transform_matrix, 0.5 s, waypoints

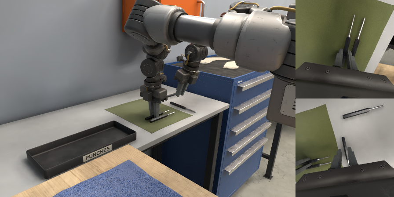R 587 -110 919, 34 -3 -94, -9 -100 0, 19. L 584 69 866, 0 -11 -99, -100 5 0, 13. Base. Camera -26 778 1267, 64 -70 -33, -73 -68 3
right matrix: 0.937 -0.090 0.338 0.587 -0.085 -0.996 -0.030 -0.110 0.339 0.000 -0.941 0.919; gripper: 0.019
left matrix: -0.046 -0.999 -0.003 0.584 -0.993 0.046 -0.107 0.069 0.107 -0.002 -0.994 0.866; gripper: 0.013
base: 0.000 0.000 0.000

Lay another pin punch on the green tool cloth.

right matrix: 0.938 -0.086 0.337 0.587 -0.081 -0.996 -0.029 -0.108 0.338 0.000 -0.941 0.879; gripper: 0.030
left matrix: -0.047 -0.999 -0.003 0.584 -0.993 0.047 -0.107 0.069 0.107 -0.002 -0.994 0.867; gripper: 0.028
